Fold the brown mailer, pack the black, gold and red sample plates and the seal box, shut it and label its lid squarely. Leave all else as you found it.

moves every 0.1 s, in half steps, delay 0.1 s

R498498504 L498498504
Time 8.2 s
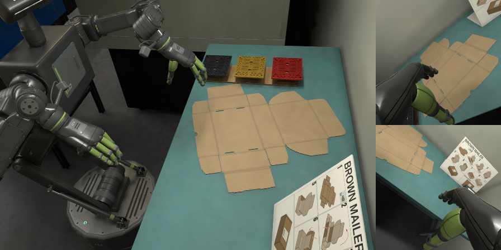C544 R421658388501600500598499481096t515488623i521606624m504606625r487607622l472604602e346653356 L483655461501600499402501519096t515512623i521394624m504394625r487393622l472396602e451627541

B505500504
B516500515
B530500528
B540501538
B543501540
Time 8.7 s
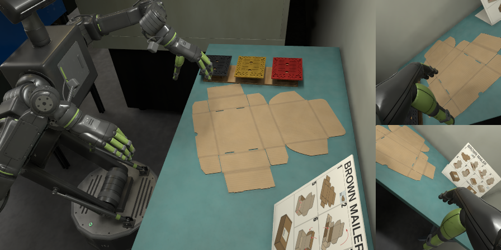C544 R434657391501600500599499487096t515488623i521606624m504606625r487607622l472604602e359653355 L491655467501600499401501513096t515512623i521394624m504394625r487393622l472396602e455627544

B540501537
B529500527
B514500513
hold
hold
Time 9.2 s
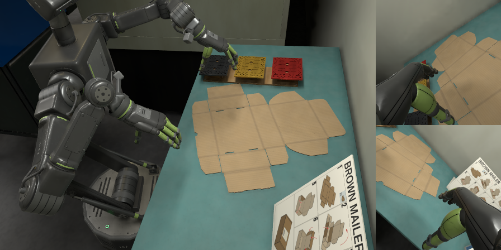C544 R461658398500600500600500497096t515488623i521606624m504606625r487607622l472604602e391653354 L511656479500600499400500503096t515512623i521394624m504394625r487393622l472396602e465627553

hold
hold
hold
R504498502
hold
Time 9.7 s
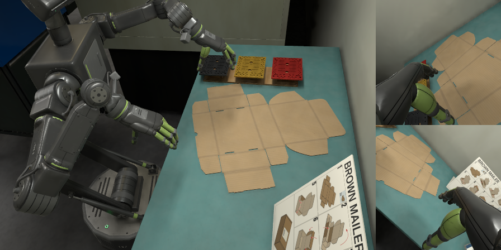C544 R460658397500600500600500497096t515488623i521606624m504606625r487607622l472604602e391653354 L510656479500600500400500503096t515512623i521394624m504394625r487393622l472396602e465627552

hold
hold
hold
L499500502
L495504497496500503500
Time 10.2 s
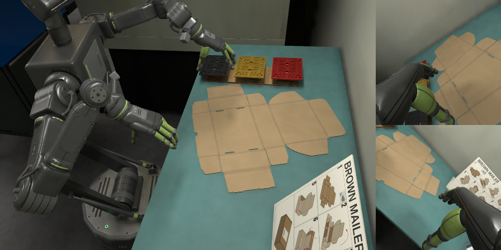C544 R460658397501600500600499497096t515488623i521606624m504606625r487607622l472604602e391653354 L509655479501600500400501504096t515512623i521394624m504394625r487393622l472396602e465627552

L490508490489498508500
L485510482483496511500e501510503
L481514476476496514500e502510501
L475518470471494519500e502516505
L470518463466490525500e502520505
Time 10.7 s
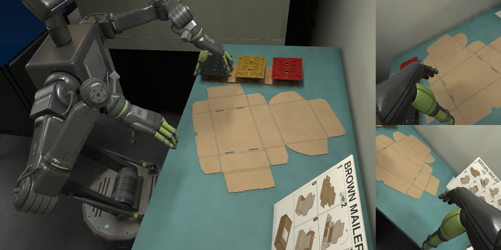C544 R460658397501600500600499497096t515488623i521606624m504606625r487607622l472604602e391653354 L506659473491598485400491501096t515512623i521394624m504394625r487393622l472396602e466629553

L464516457460486531500e502524505
L458516452456484538500e502528505
L453510449454482543500e502534505
L449500447451478551500e500536509
L448492449449472559500e500536509
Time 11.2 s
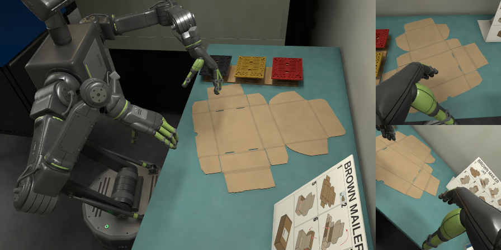C544 R460658397501600500600499496096t515488623i521606624m504606625r487607622l472604602e391653354 L494662458466577446409458497096t515512623i521394624m504394625r487393622l472396602e466636554

L450482450447468567500e498538512
L454470454447466576500e497544510
L460460460448464586500e495550509
L470452467451462594500e493546512
L483446477452462604500e491550513
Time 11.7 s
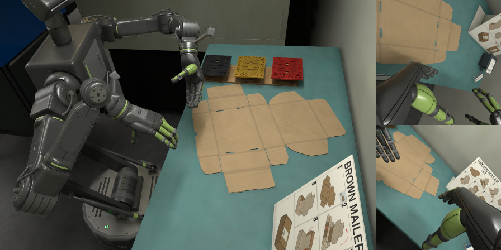C544 R460658397501600500600499496096t515488623i521606624m504606625r487607622l472604602e391653354 L482653443458510410459409509096t515512623i521394624m504394625r487393622l472396602e465647557

L501440487453464611500e489552512
L516442495455464619500e488550509
L536444501458466625500e486550504
L553448507457470632500e488548498
L573458508453472634500e489544491
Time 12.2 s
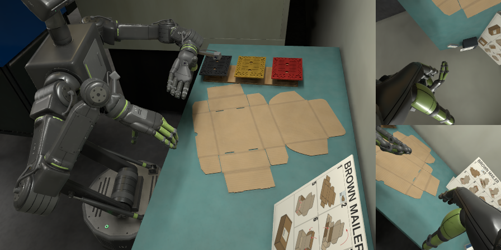C544 R460658397501600500600499497096t515488623i521606624m504606625r487607622l472604602e391653354 L489635441518453413551429549096t515512623i521394624m504394625r487393622l472396602e462660560

L588470510452474636500
L598482513451476638500
L604500519448476636500
L607516529445476632500
L604532539444474627500
